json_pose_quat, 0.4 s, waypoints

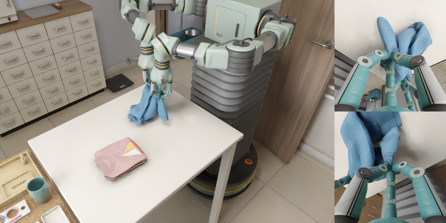R 472 -115 984, 0 9 -100, -95 -31 -2, 2, tips 0 -6 147, 8 7 147, -8 6 147. L 501 -17 984, 0 -9 -100, 99 -12 1, 2, tips 0 8 147, 8 -5 148, -9 -5 147. Base. Camera 1070 662 1642, -51 -57 -65, -74 67 0
{"right": {"position": [0.472, -0.115, 0.984], "rotation": [0.035, -0.808, 0.588, 0.028], "gripper": 0.002, "thumb": [0.000, -0.006, 0.147], "index": [0.008, 0.007, 0.147], "middle": [-0.008, 0.006, 0.147]}, "left": {"position": [0.501, -0.017, 0.984], "rotation": [0.034, 0.748, 0.662, -0.029], "gripper": 0.002, "thumb": [0.000, 0.008, 0.147], "index": [0.008, -0.005, 0.148], "middle": [-0.009, -0.005, 0.147]}, "base": [0.000, 0.000, 0.000]}

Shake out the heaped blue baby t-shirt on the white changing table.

{"right": {"position": [0.473, -0.116, 0.993], "rotation": [0.042, -0.791, 0.610, 0.027], "gripper": 0.033, "thumb": [0.000, 0.021, 0.129], "index": [-0.023, -0.013, 0.120], "middle": [0.023, -0.013, 0.120]}, "left": {"position": [0.501, -0.015, 0.992], "rotation": [0.037, 0.733, 0.678, -0.031], "gripper": 0.033, "thumb": [0.000, -0.018, 0.129], "index": [-0.026, 0.015, 0.118], "middle": [0.023, 0.014, 0.120]}}
